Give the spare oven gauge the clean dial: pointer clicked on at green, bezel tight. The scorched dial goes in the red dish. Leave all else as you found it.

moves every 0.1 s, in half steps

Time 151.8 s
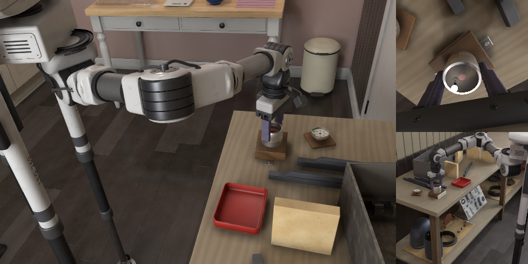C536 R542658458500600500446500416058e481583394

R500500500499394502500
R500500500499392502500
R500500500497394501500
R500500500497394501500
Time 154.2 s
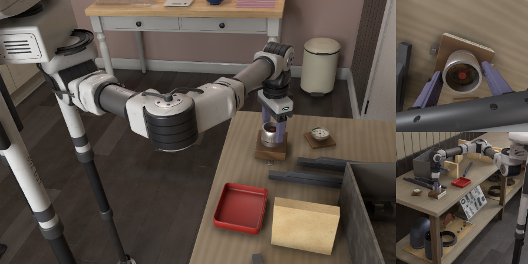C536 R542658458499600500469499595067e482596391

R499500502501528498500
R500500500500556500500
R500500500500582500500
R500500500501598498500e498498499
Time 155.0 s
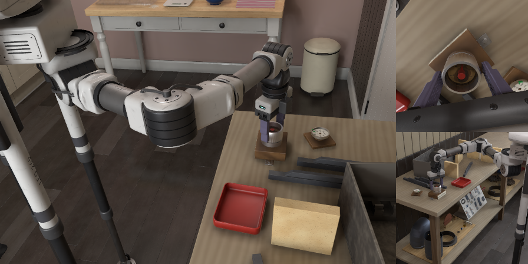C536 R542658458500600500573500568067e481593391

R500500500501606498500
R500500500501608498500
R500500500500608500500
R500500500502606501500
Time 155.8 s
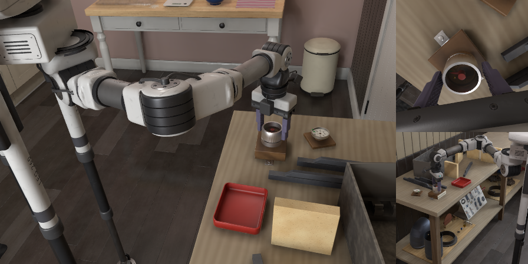C536 R542658458501600500569499428067e481588392

R500500500500606500500
R500500500500606500500
R500500500501608498500
R500500500501608498500
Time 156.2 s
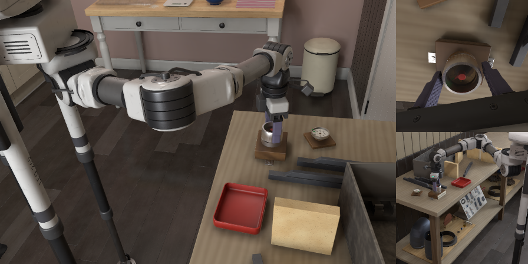C536 R542658458500600499499499400067e481586393

R498500499500606500500
R500500500500604500495
R500500500501592498500
R500500500501574498500
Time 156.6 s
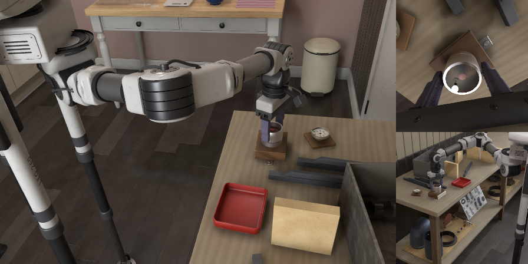C536 R542658458500600499432499426062e481582394

R500500500500542500500
R500500500500516500500
hold
R500500500500500500486
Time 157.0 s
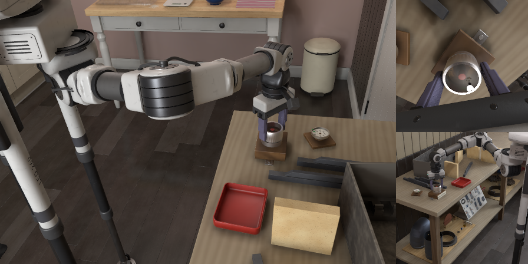C536 R542658458500600499419499441062e481581394

hold
hold
hold
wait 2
R500500500500470500500
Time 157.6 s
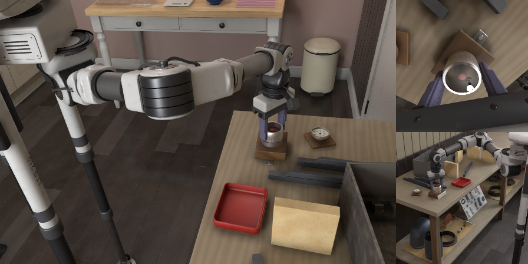C536 R542658458500600499420499439058e481581394

R500498500499440502500
R500498500499416502500
R500498500499402502500
R500498500499396502500
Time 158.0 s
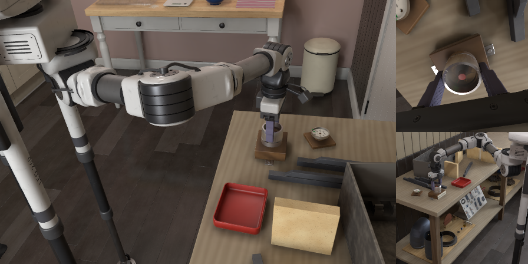C536 R542658458500600500472500404058e481584393

R500498500499394502500
R500498500497392501500
R500498500497392501500
R500496500497394501500
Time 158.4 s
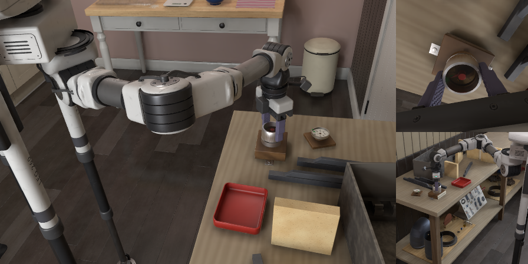C536 R542658458501600500547500412058e481587392

R500496500497394501500
R501496498497392501500
R501496498497392501500
R501496498497392498500e503516499
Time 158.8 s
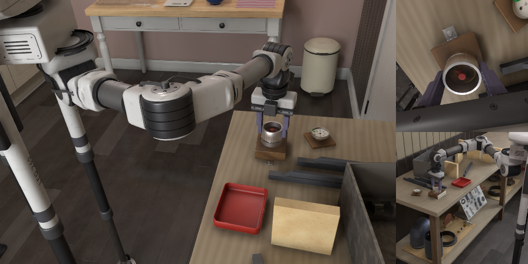C536 R542658458500600501596500470058e481590392

R501496498498394499500
R501496498498394499500
R501494498498392499500
R501494498498392499500
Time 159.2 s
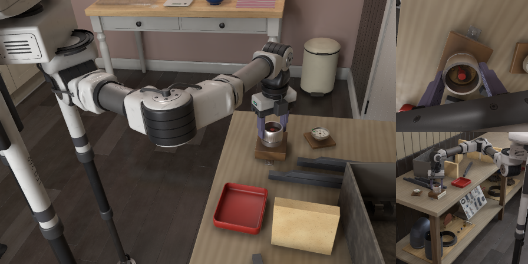C536 R541658458500600501589500546058e481593391

R501494498498394499500
R503494499498394499500
R503494499498392499500
R503494499499392497500
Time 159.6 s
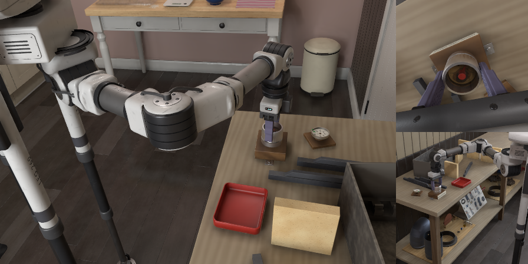C536 R541658458499600501540499592058e481595391

R503494499499396497500
R503492499498408499500
R502494501498426499500
R500500500500458500500
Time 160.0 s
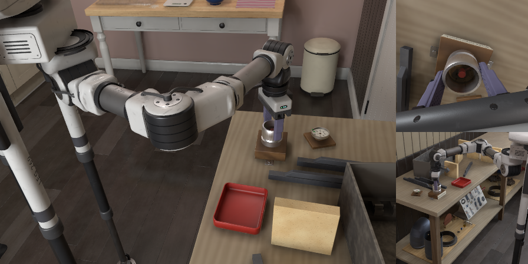C536 R541657458499600500471499596058e482596391

R500502500501484498500
hold
hold
R502494501
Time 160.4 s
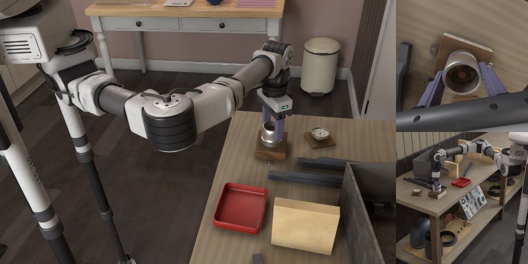C536 R541657458500600501468499595058e481596391

R502486501
R500474500
R499466504500502500500
R505464525500506500500
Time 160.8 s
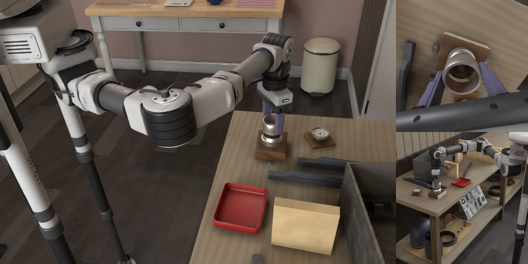C536 R542651459500600501469499595058e481593391

R511468553500510500500
R516482582500514500500
R520494601500518500500
R522512605500520500500
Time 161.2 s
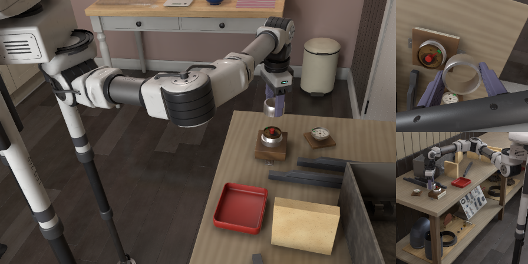C536 R545648476499600501480499598058e490591402

R519530599500522500500
R513558571501522498500
R508578543501520498500
R504576519501516498500
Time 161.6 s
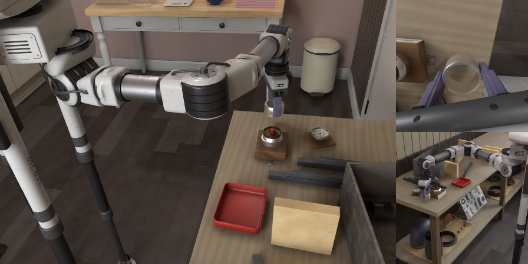C536 R548659489500600500494500600058e498596414

R501556506500510500500
R500536500500506500500
R500522500
R500514500
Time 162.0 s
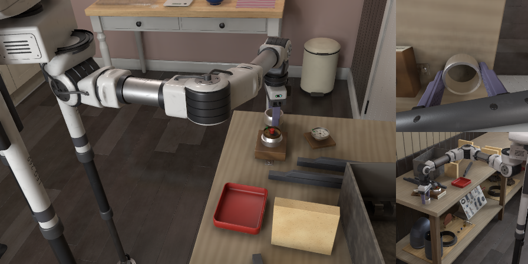C536 R548668490500600500499500600058e499600415

R500510500
R500508500
R500506500
hold
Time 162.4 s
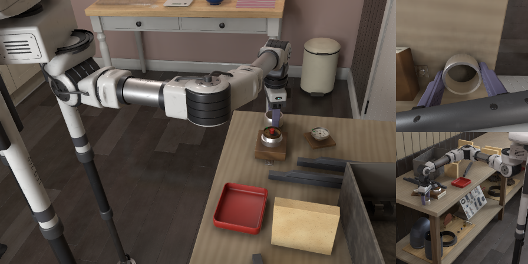C536 R548670490500600501499499600058e499601415

hold
R500502500
hold
hold
R500504500500500500516
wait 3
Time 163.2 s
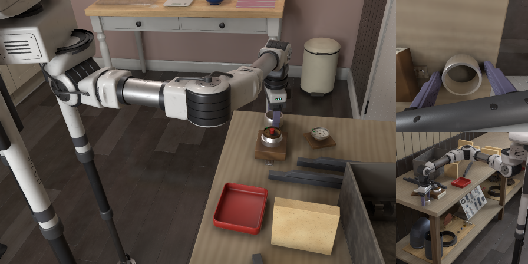C536 R548671490500600501499499600074e499601415

hold
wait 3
R500490500
R500478500
R500464500
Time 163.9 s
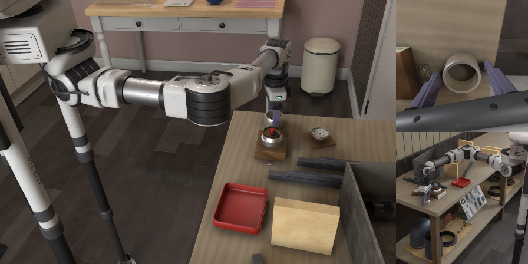C536 R548668490500600501499499600074e499600415

R499452497500500500460
R498438492500504500460e494476491
R497428483500508500460
R491432456500512500500
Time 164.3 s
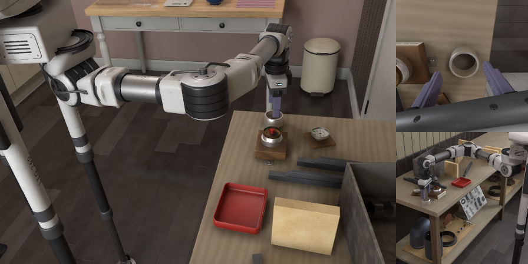C536 R548656488500600501502499600062e498595413

R486446426500514500461
R482468407500514500500
R481490401500514500500
R483504405499516502500
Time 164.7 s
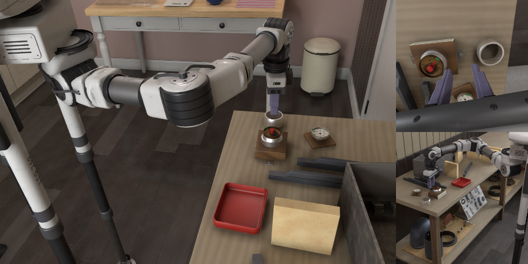C536 R544648471501600501512499599034e488590400

R484510418499516502500
R488514445500514500500
R495514471500512500500
R499510490
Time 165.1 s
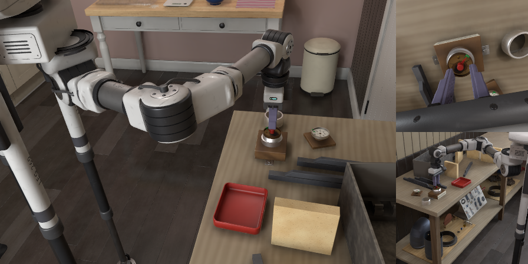C536 R542651458500600501522499597023e481591391

R499506497500504500500
hold
hold
hold
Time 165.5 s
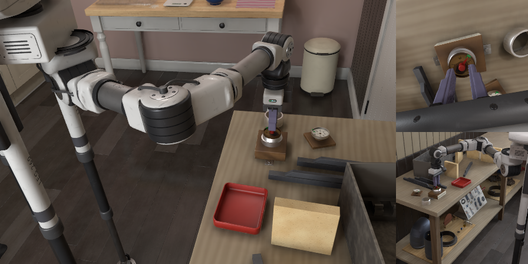C536 R542651458500600501524499597023e481592391

R500508500
R500514500
R500516500
R500514500
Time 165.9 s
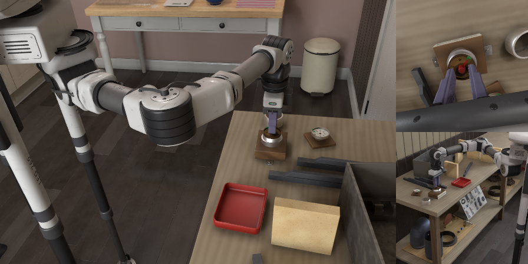C536 R542654458500600501524499597023e481593391

R500510500
R500508500
hold
hold
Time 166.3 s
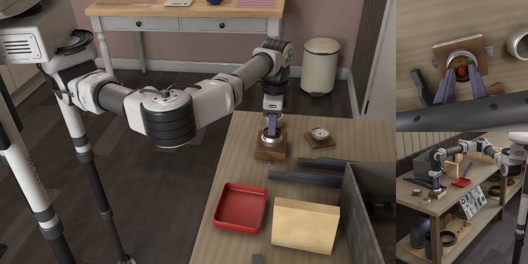C536 R542655458500600501524499597023e481593391

R500498500500500500477
hold
R500500500
hold
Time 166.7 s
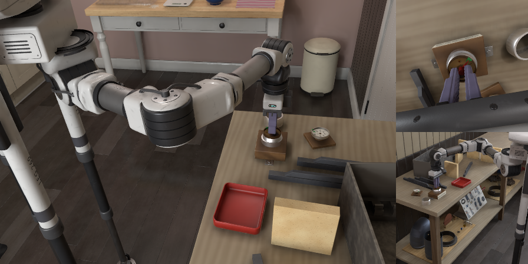C536 R542655458500600501524499597011e481593391

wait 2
R500498500
R500494500
R500488500
R500482500
R498480499
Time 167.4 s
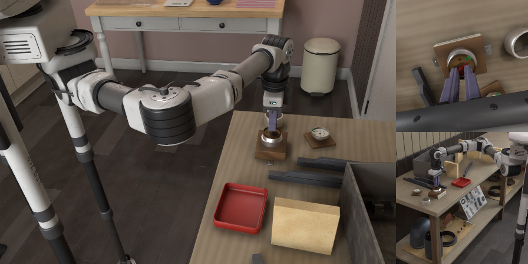C536 R542653458500600501524499597011e481592391

R497482498
R487478484
R471478467
R452484442
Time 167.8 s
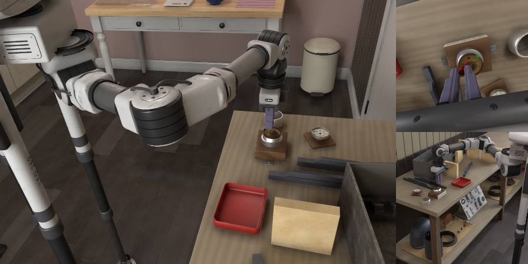C536 R537648453501600501524499597011e477590388

R438496423
R432512417
R438530423
R455560444
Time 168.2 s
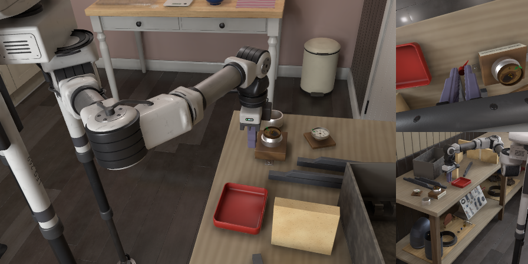C536 R525651438501600501524499597011e460591376

R475582469
R489580488
R498560496
R500538500
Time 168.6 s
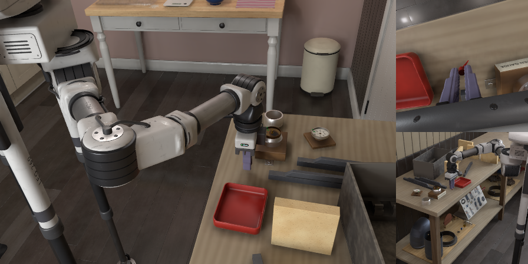C536 R522667434500600501524499597011e456599373

R500526500
R500516500
R500510500
hold
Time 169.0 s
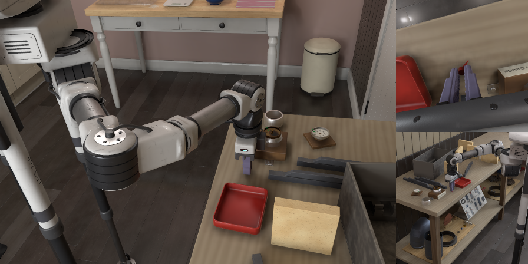C536 R522670434500600501524499597011e457600373

hold
R500502500500500500515
hold
hold
hold
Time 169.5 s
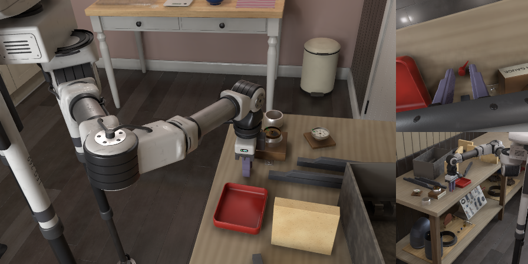C536 R522670434500600501524499597026e457601373

hold
hold
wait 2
R500486500
R500470500500500500538
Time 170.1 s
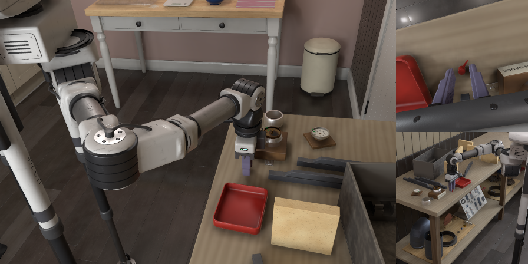C536 R522669434500600501524499597026e456600373

R502452501e501482503
R506438506e506476506
R519428522
R534426544
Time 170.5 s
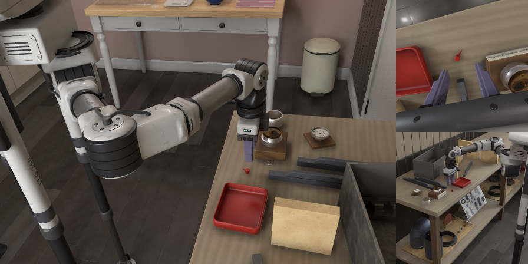C536 R524655437501600501524499597051e458595374

R553450566
R564478578
R564498578
R556506568
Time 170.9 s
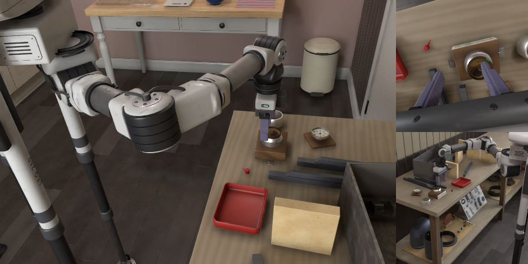C536 R537651453500600501524499597064e474591385

R539510547
R523512527
R510510511
hold
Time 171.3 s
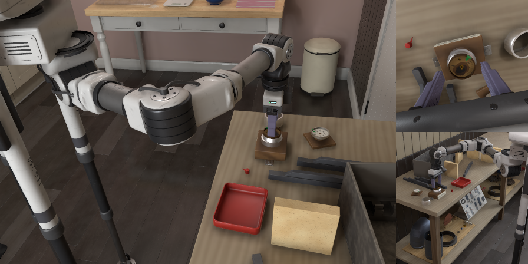C536 R542653458500600501524499597064e481592391

R500502500
hold
hold
R498508499
R498516499
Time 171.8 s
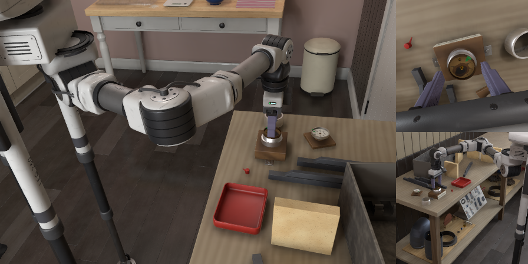C536 R541654458500600501524499597064e481593391

R500520500
R500516500
R500510500
R500506500
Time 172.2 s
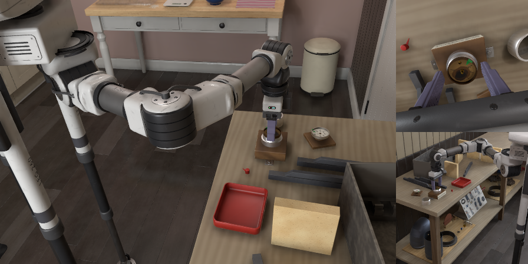C536 R541657458500600501524499597064e481594391

R500504500
hold
hold
R500500500500500500480
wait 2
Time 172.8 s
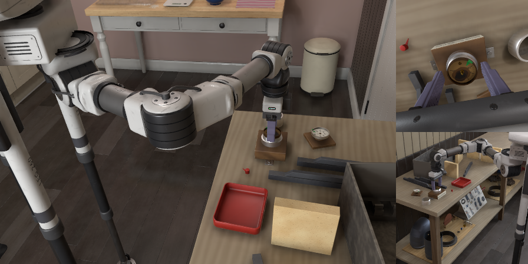C536 R541657458500600501524499597064e481595391

hold
hold
hold
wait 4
R500484500
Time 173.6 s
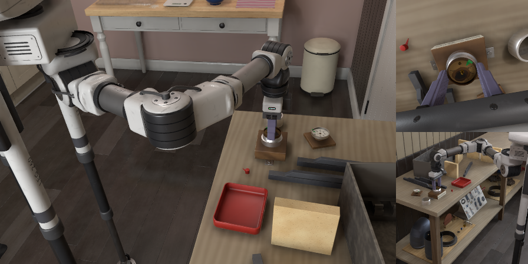C536 R541657458500600501524499597049e481595391

R498470496
R491464477
R479468455
R466476428
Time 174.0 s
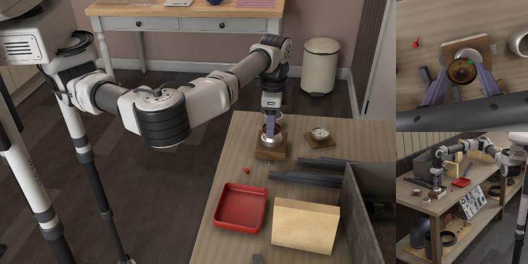C536 R540651455500600501524499597049e477591388

R458488408
R453496400
R453500400
R453500400499500502500
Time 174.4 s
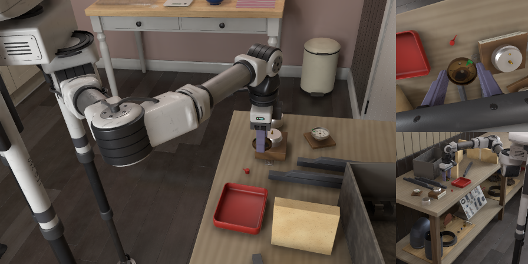C536 R530649433501600501524499597049e460591376

R454500398
R454502398
R455508401
R458518410
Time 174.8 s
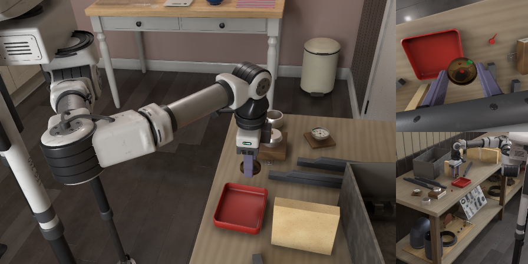C536 R520650412501600501524499597049e441592368

R466528425
R479532452
R490526479
R497516493
